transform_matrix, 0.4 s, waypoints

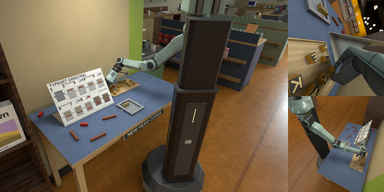R 388 593 41, 13 49 -87, -95 31 4, 9, tips 19 35 148, 21 75 150, 8 53 82, -13 49 73. Base. Camera -1082 460 835, 85 -12 -51, -11 -99 4
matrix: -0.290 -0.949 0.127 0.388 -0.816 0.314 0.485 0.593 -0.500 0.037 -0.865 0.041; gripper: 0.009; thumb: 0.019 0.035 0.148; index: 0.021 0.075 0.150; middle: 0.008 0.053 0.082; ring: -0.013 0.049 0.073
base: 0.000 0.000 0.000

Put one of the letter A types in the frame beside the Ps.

matrix: -0.380 -0.907 0.182 0.374 -0.778 0.420 0.468 0.581 -0.501 0.036 -0.865 0.070; gripper: 0.000; thumb: 0.020 0.049 0.145; index: 0.023 0.062 0.146; middle: 0.008 0.053 0.078; ring: -0.013 0.050 0.069
